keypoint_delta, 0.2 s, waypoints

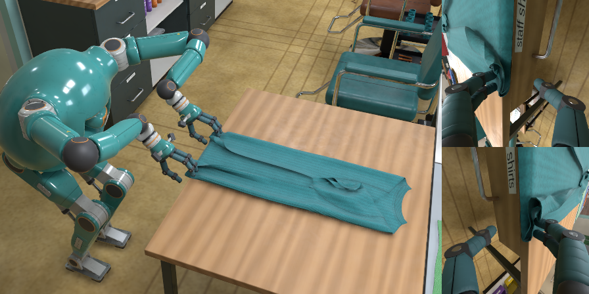R -111 1106 1181, 66 70 -25, 66 -71 -25, 61, tips 0 -41 145, 12 38 147, -12 38 146. L -30 1107 1387, 67 70 -26, -65 71 25, 61, tips 0 41 146, 12 -38 146, -12 -38 146. Base. Camera 1211, 0 64 77, 100 -1 0

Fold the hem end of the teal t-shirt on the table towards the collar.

R506502497501498500496506502t500499500i500498499m500496499 L506501498502498500497506501t500500500i500502500m500503500 B500500500
